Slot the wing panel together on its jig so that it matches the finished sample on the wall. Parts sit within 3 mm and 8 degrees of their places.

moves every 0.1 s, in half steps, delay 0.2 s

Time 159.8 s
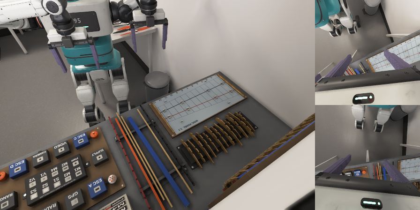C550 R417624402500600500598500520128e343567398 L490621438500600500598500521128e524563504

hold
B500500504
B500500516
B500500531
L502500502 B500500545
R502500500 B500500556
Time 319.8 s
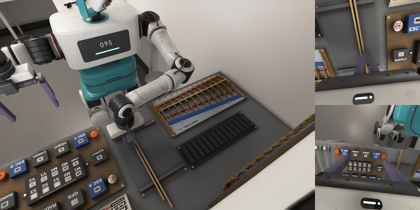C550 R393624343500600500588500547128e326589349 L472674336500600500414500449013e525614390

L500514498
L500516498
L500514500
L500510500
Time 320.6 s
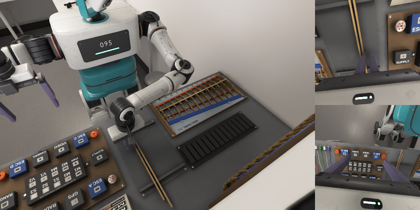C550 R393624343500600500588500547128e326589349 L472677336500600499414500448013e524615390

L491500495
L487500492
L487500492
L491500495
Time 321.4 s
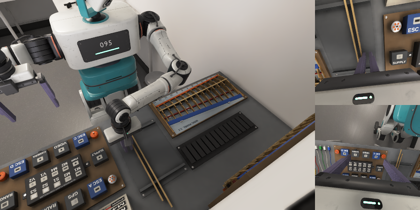C550 R393624343500600500588500547128e326589349 L469677334500600499414500448013e521615388

L524490513
L519494511
hold
hold
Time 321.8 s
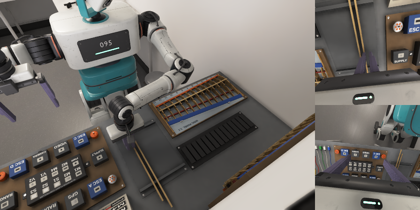C550 R393624343500600500588500547128e326589349 L472675336500600499414499448013e525614390

hold
L504500503
L506500503502500500500
L506500503
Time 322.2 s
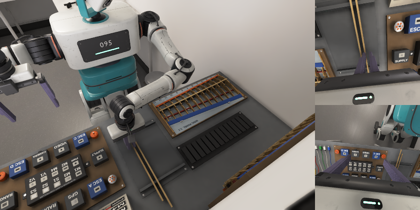C550 R393624343500600500588500547128e326589349 L472675336500600499414500448013e525614390

L504502503
L504506503
L502512502
L500514502
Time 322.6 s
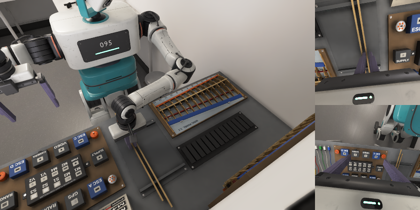C550 R393624343500600500588500547128e326589349 L473675337500600500414500448013e526614390

L498514500
L500510500
L500506500
hold
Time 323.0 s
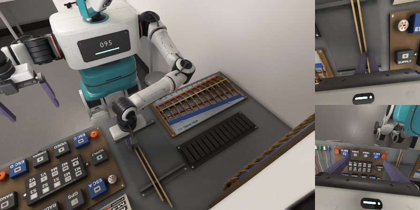C550 R393624343500600500588500547128e326589349 L473678337500600500414500448013e526616391

hold
L498500500500500500487
hold
hold
hold
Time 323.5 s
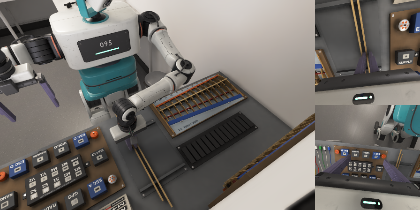C550 R393624343500600500588500547128e326589349 L473678337500600500414500448013e526616391

hold
hold
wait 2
L502482500
L504462503500498500500
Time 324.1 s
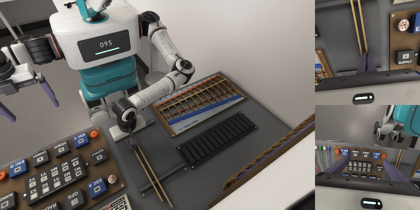C550 R393624343500600500588500547128e326589349 L473679337500600500414500448005e526616391

L516452518500490500500
L533458539500480500500
L558474562500466500500
L575490583500452500500e586496564
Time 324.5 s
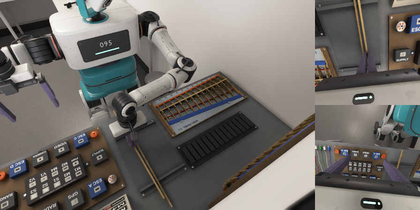C550 R393624343500600500588500547128e326589349 L476671340500600500417500444005e531613393

L586500597502446500500e596490584
L589502601504444499500e588492593
L589502601504444499500
L589502601502444498500
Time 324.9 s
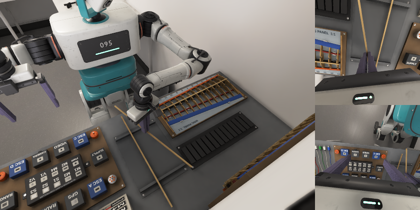C550 R393624343500600500588500547128e326589349 L492668358500600498442498419005e550611410

L591500601502442500500
L591502603502442500500
L589502603502444498500
L589502601504444499500
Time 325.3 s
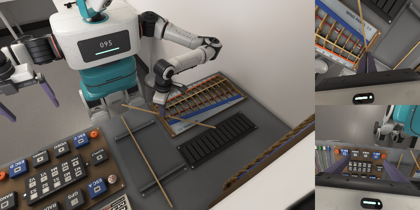C550 R393624343500600500588500547128e326589349 L511668380501600498481498402005e564611438

L589500601504442499500
L589502601502442500500
L586500597500446498500
L577502587502452498500
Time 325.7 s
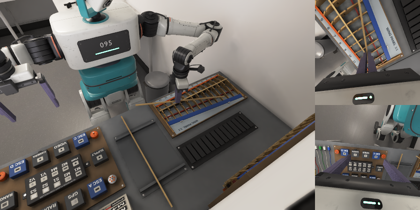C550 R393624343500600500588500547128e326589349 L530668402502600500524499403005e566605471

L556508564502464498500
L537516539502478498500
L518524519500490500500
L505524505
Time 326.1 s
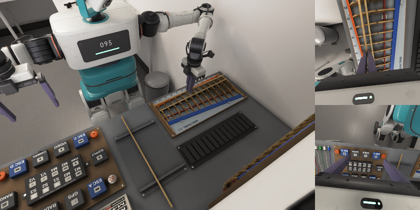C550 R393624343500600500588500547128e326589349 L545670418502600501553500415005e559599492

L500516500
hold
hold
hold
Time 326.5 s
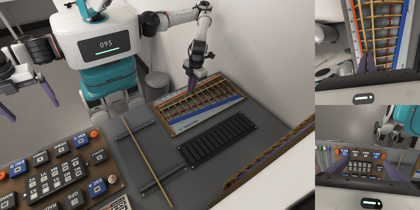C550 R393624343500600500588500547128e326589349 L546674420502600501555500417005e559598492

L500500500500502500500
L500502500500504500500
L500504500
L500504500
L500506500
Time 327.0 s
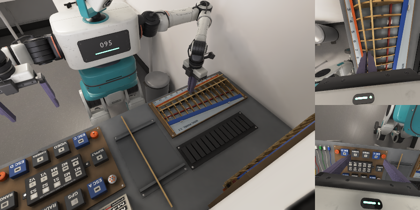C550 R393624343500600500588500547128e326589349 L546674419502600501554499416005e559598492

L500506500
L498506500
L498506498
L500506498
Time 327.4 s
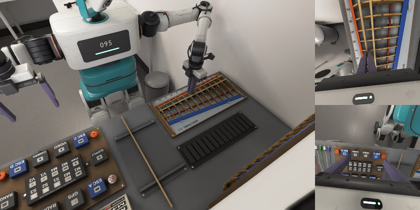C550 R393624343500600500588500547128e326589349 L546675420502600501554499416005e559599492

L500506500
hold
hold
L500502502500500500510
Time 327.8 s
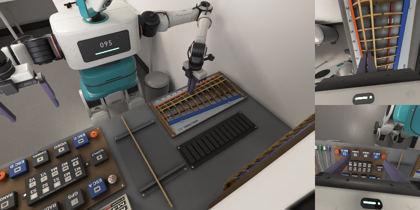C550 R393624343500600500588500547128e326589349 L546676419502600501554499416005e559599492

L500502502500500500508
hold
hold
hold
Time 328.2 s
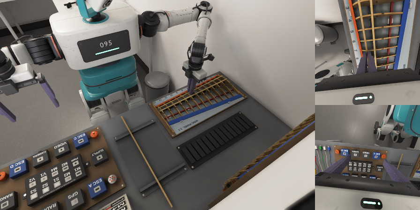C550 R393624343500600500588500547128e326589349 L546676419502600500554499416005e559599492

hold
L500496498
L500482498
L495468493500504500500
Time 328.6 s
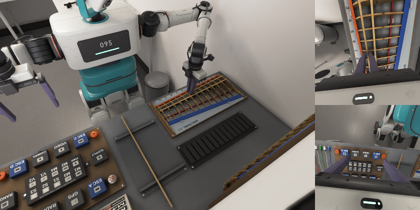C550 R393624343500600500588500547128e326589349 L546676419502600501554499416013e559599492

L481470475500514500500
L464482451500526500500
L446492424502538500500
L432498406502548500500
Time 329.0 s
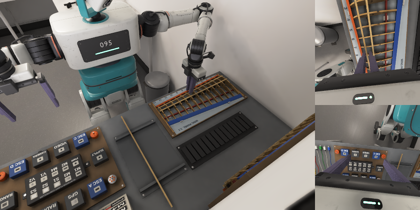C550 R393624343500600500588500547128e326589349 L542671414502600500545499411013e562601486

L425500397500554500500e520538351
L421500396498556502500
L421500396498556502500
L422500394500556502500
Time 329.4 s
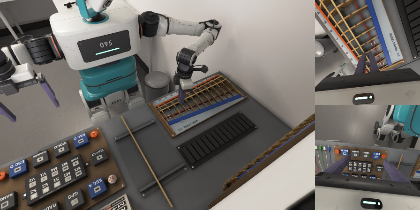C550 R393624343500600500588500547128e326589349 L526670392502600500507500400013e567610455

L422500394500556500500
L420500394498556502500
L422500394498556502500
L422500394498556502500
